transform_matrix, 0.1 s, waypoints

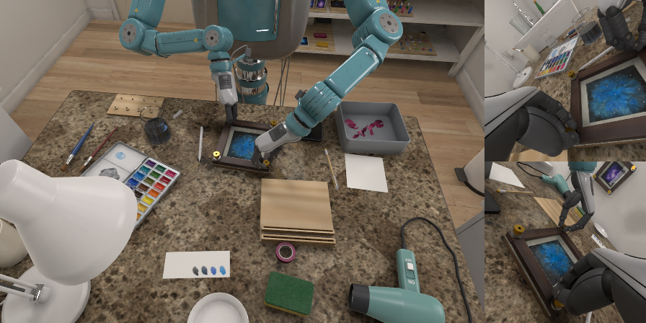R 436 -19 48, 0 0 -100, 96 27 0, 0, tips 24 48 120, 22 55 125, 8 56 124. L 593 107 48, -1 0 -100, -42 91 0, 5, tips 19 -39 124, 24 -57 125, 6 -61 125. Base. Camera 1071 98 672, -60 -8 -80, -12 99 0
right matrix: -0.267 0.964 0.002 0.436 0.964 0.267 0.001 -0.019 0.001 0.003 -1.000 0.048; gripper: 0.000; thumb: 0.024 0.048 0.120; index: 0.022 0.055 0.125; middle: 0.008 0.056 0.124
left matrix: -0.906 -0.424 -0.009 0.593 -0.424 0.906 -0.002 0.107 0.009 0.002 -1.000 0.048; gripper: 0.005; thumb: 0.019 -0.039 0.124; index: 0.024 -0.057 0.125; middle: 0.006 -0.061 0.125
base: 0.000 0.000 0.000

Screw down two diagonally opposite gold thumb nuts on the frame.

right matrix: -0.266 0.964 -0.001 0.434 0.964 0.266 -0.001 -0.020 0.000 -0.001 -1.000 0.047; thumb: 0.020 0.064 0.112; index: 0.020 0.040 0.118; middle: 0.005 0.043 0.118
left matrix: -0.905 -0.426 -0.006 0.595 -0.426 0.905 0.001 0.110 0.005 0.004 -1.000 0.048; gripper: 0.000; thumb: 0.016 -0.063 0.113; index: 0.021 -0.045 0.120; middle: 0.006 -0.046 0.118
